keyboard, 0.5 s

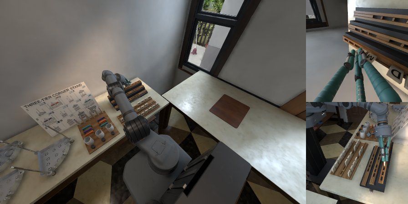R -245 680 839, 35 71 60, 17 59 -79, 12. Base. Camera 824, 0 76 65, 100 0 0

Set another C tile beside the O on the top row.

> z15
